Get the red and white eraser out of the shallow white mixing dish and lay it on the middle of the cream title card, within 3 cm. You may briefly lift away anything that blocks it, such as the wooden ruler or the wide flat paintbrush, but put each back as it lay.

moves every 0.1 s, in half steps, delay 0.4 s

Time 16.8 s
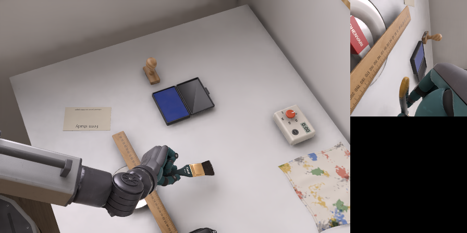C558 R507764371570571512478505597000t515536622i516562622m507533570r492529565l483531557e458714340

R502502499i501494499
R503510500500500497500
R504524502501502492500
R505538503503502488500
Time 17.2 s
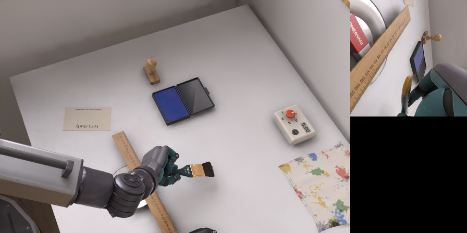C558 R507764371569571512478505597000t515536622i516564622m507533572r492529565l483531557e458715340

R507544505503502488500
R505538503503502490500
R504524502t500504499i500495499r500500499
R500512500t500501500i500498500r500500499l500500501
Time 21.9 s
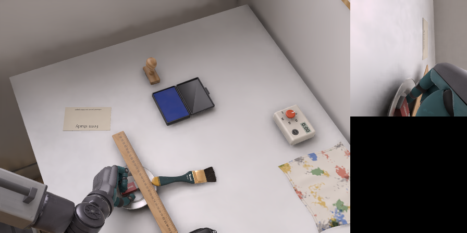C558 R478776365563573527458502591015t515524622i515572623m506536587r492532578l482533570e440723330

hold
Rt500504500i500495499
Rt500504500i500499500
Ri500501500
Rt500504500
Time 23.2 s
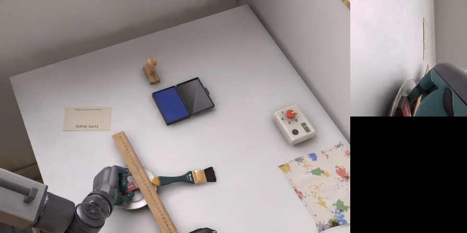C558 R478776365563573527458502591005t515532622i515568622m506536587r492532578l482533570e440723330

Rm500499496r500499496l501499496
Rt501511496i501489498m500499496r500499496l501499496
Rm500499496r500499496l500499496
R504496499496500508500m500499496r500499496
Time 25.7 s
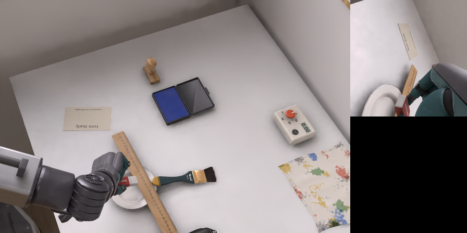C558 R475760365545589507476505597001t515533621i516565622m507533570r492529564l483531557e439702339

R504504576501534494500
R500504577501532494500
R495504581501532494500
R492504580501532494500
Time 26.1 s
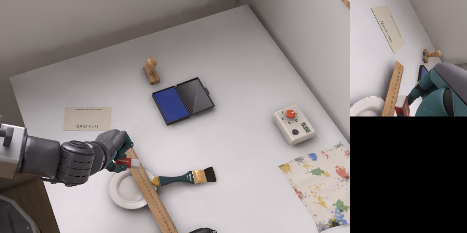C558 R476759379547588493502507600001t515533621i516565622m507533570r492529564l483531557e432702355

R487504577499530493500
R483504575499528493500
R478504566499526493500
R472504555501524494500
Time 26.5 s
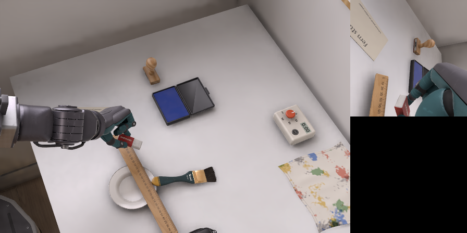C558 R475760395547586481527507596001t515533621i516565622m507533570r492529564l483531557e425703373

R469504551499522493500t502511497r499500498
R467506552498522491500
R462510558496526488500
R453512560493528485500
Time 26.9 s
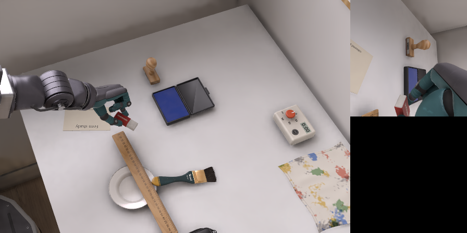C558 R471761409546584470547507588001t515533621i516565622m507533570r492529564l483531557e417705389

R432516546493526485500
R416518529493522485500
R428516509494516489500
R452512497496508495500
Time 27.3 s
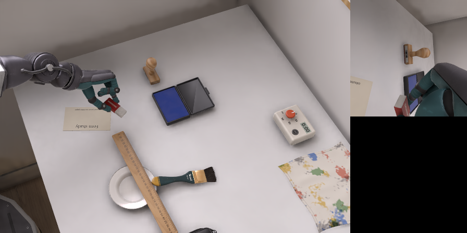C558 R462762421545579459562505578001t516533622i516565622m507533570r492529564l483531557e406708406

R477508493497504500500
R495502497
hold
hold
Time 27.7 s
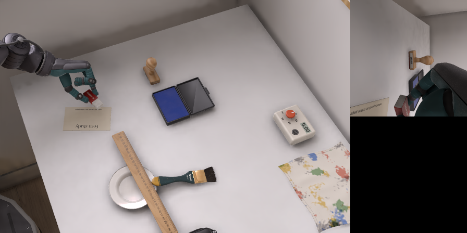C558 R447765425547572449573501568001t516533622i516565622m507533570r492529564l483531557e391714413

R501512492
R499524483
R500534474501502502500
R499540470
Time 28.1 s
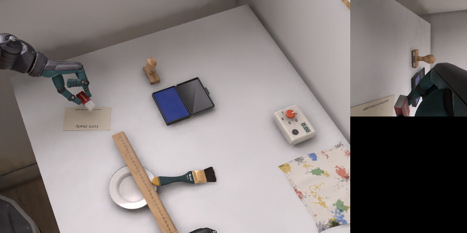C558 R445766425546572448574502568001t516533622i516565622m507533570r492529564l483531557e391714413

R498538478
R501526492501500502500t501509497i501491498r500500499
R503514498t500503499i500497499
Rt500499500i500501500r499500500l499500500
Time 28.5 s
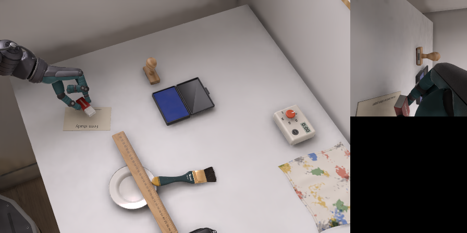C558 R445771421545572448574502567001t516533622i516565622m507533570r492529564l483531557e390719410

R502500499r499500500l499500500
Rt500499500i500501500r500500499l501500500
Rt500499500r501500500l501500500
Rt500497500i500503500
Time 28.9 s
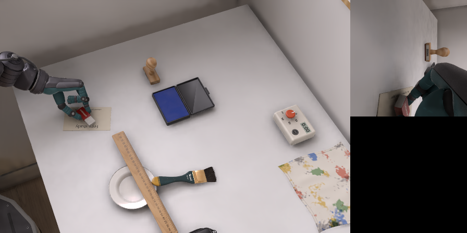C558 R444776419545573448574502567002t516533622i516566622m507533570r492529564l483531557e391722409

Rt500496500i500504500
Rt500495500i500504500m500500503r499500503l500500502
Rt500493500i500504500m500500507l500500508
Ri499503500m500502511r499501509l500500506
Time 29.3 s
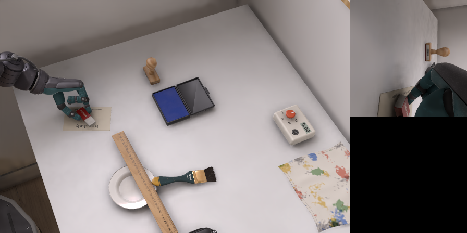C558 R444776419545573448574502567004t516531622i516567622m507533570r492529564l482531556e391722409

Rt499496500m500502511l500501509
Ri499500500m500501504r500501504l500501504
Rm500501503r500501503
Rm499501503r500501503l500501502
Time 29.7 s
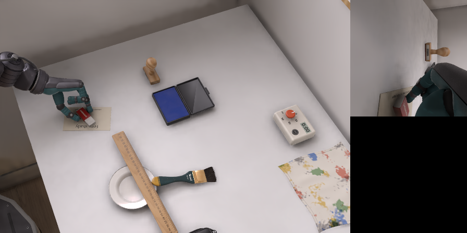C558 R444776419545573448574502567013t516525622i516572622m507532574r492529568l482531560e391722409

R505498503
R523484525m500501503r500501503l500501505
R539466543m500501503
R545442534502496503500
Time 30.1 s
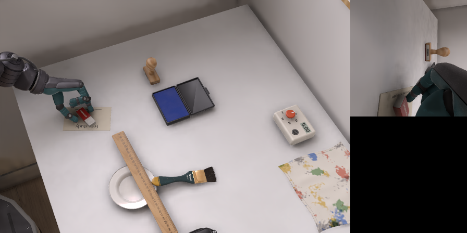C558 R444776419545573448574502567017t515522622i515573622m507534582r491530575l482532566e391722409

R544426511507490505500t500501500i500502500m500501502
R556440481506480508500t500501500
R570464457507472509500t500505499i500498500m500500499r500500499l501500500
R572480445509468511500t500501500i500501500m500501500l500500501
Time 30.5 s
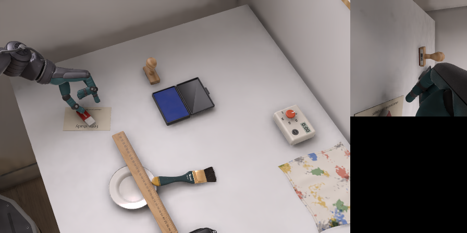C558 R451769426545573449574503568017t515522622i515573622m506535586r491531578l482532570e397716414

R563488445507470509500i500498500
R553492448505474506500
R545496451504476505500
R538498452500476503500
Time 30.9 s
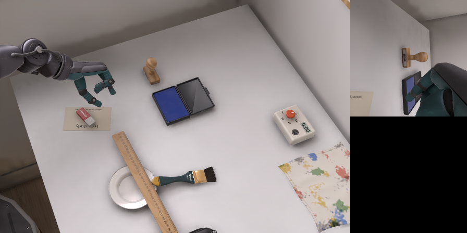C558 R464760419547580462560504580015t515525621i515573622m506536586r492531578l482532570e409706401

R536500449498474501500t500501500i500499500
R535502444497472500500
R535504441496468498500i500498500
R537504437496466495500
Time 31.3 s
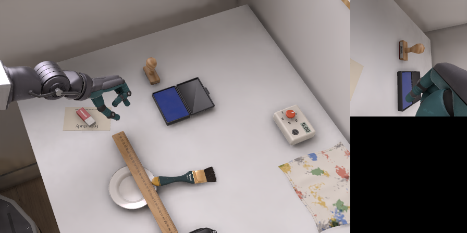C558 R474758409550582473543504590016t515524622i515573622m507537587r492531578l482532570e420704386

R535504439496466495500t500502500i500501501m500499500
R535504441497464492500t500507499i500496500m500499498r500499498l501500499
R538504442495464491500t500501500i500501500m500499500r499500500l501500500
R545508438497464490500i500498500r499500500
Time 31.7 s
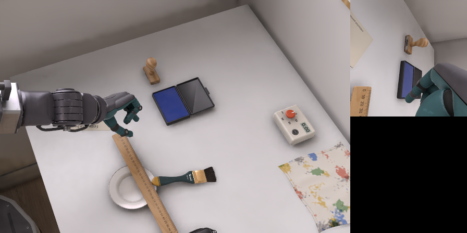C558 R482759397556581484521505598014t515524622i515571622m507537587r492531578l482532570e429704371

R554510436496466488500m500500501r500500501
R560512437497472490500
R555512444498480491500
R543510458499488493500r500500499
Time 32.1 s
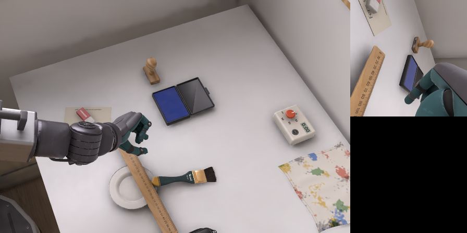C558 R490760384564577498495506600011t515527621i515571623m507536586r491531578l482532570e440707356

R527508473499496496500
R513504487
hold
R501500502500500500500
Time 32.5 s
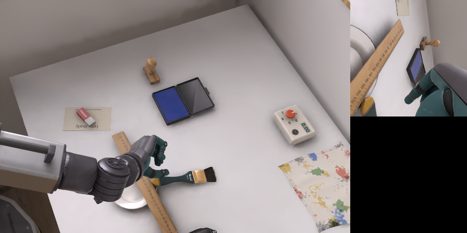C558 R501762373569572509479508597012t515526622i515569623m507536587r491531579l482532570e453711343

hold
R503504500
R510514500
R518528501
R524546501
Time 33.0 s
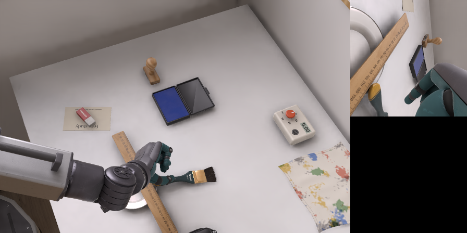C558 R503762371569571509479509597012t515526622i515569623m507536587r491531578l482532570e454711342

R527556502
R520548502
R510532500
R503518500
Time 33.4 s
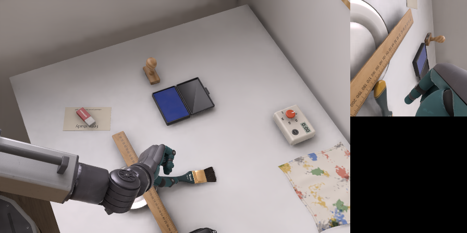C558 R506768371569571509479509597012t515526622i515569623m507536587r491531578l482532570e458717342

hold
hold
Rt500501500i500496499
Rt500504500i500493499
